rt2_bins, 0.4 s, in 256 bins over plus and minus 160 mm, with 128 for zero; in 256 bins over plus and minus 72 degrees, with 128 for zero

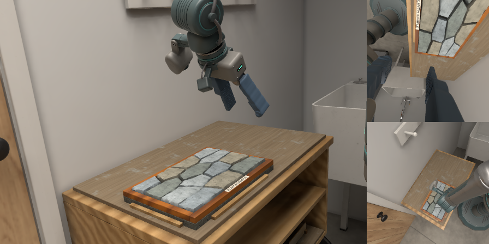R 428 171 211, 9 -54 -83, 99 -8 15, 75. Base. Camera 2 836 397, 63 -72 -27, -77 -64 -9

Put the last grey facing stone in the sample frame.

1 128 128 128 128 128 128 41 128 128 128
